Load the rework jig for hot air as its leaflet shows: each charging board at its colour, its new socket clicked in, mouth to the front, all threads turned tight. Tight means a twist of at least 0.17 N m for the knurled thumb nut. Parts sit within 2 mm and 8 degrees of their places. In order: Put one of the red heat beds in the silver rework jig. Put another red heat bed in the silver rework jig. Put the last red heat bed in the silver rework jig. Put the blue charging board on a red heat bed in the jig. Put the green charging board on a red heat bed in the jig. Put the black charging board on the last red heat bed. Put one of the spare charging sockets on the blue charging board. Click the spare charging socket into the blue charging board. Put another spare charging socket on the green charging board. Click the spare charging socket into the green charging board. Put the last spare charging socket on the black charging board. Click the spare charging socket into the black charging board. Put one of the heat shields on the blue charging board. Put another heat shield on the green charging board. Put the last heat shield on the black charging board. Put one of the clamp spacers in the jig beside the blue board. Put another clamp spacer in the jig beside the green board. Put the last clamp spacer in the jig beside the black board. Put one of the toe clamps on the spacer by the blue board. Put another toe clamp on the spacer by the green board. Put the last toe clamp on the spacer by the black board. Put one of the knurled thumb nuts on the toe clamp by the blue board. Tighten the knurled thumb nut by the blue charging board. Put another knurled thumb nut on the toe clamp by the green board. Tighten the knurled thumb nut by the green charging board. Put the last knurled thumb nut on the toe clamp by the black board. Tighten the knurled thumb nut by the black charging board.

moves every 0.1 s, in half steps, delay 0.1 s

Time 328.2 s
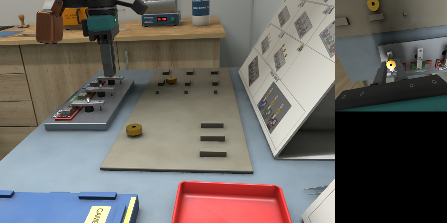C523 R466548423500600500492500400024

R498498499500636500500
R498498499500638500500
R497498501500638500500
R497498501501638498500
R497498501501638498500
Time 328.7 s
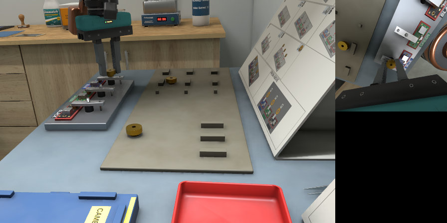C523 R466548423500600500417500444024

R498498499501638498500
R498498499501638498500
R498498499501638498500
R498498499501638498500
R497498501501638498500
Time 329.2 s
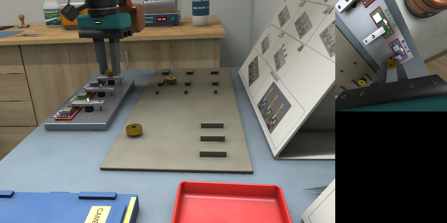C523 R466548423500600500414500551024

R497498501500638500500
R497498501500638500500
R497498501500638500500
R497498501500638500500
R497498501500638500500
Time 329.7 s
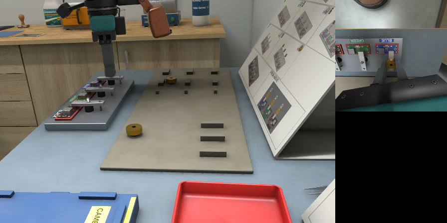C523 R466548423500600500498500600024

R497498501500638500500
R497498501500638500500
R497498501500638500500
R497496501500638500500
R497496501502638501500
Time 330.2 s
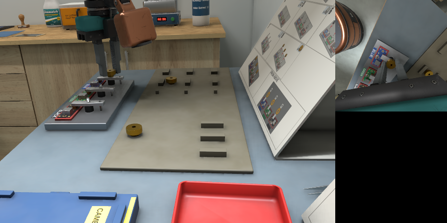C523 R466548423500600500584500554024

R497496501502638501500
R497496501502638501500
R497496501500638500500
R497496501500638500500
R497496501502638501500
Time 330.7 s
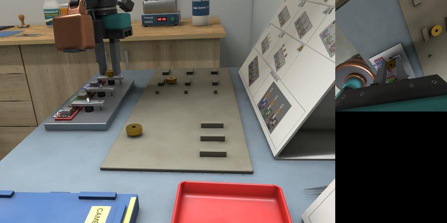C523 R466548423501600500590499457024

R497496501502616501500
R497496501502574501500
R497496501502532501510
R497496501502508501506
hold
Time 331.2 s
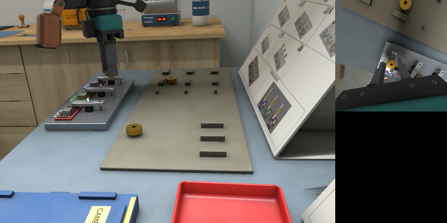C523 R466548423500600500547500412034

hold
R501498498500500500500
hold
R498498499
hold
